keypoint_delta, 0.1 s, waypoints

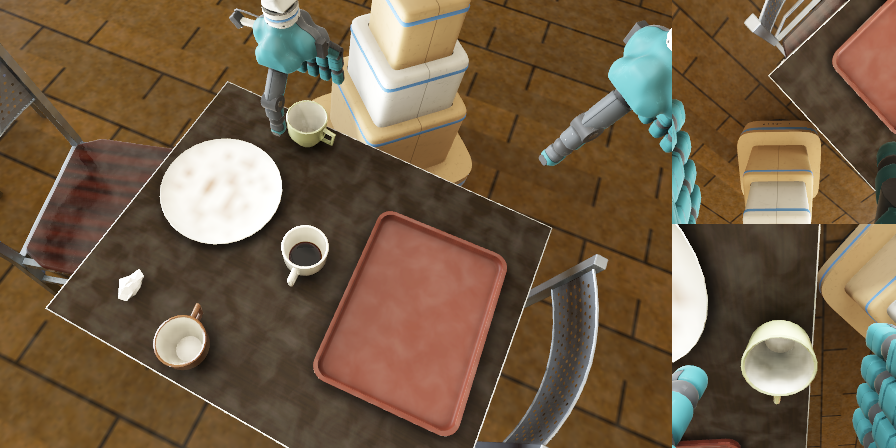R -36 775 650, 14 99 -7, 48 0 87, 135, tips 0 -82 180, 43 79 183, 14 79 183, -14 79 183, -43 79 183. L 443 601 444, 0 100 0, -93 0 -36, 156, tips 0 97 180, 43 -93 183, 14 -93 183, -14 -93 183, -43 -93 183. Camera 1656, 4 90 43, 100 -5 0

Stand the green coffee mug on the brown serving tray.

R500500500502500503498500496t500500500i500500500m500500500r500500500l500500500 L500500500500499499500499499
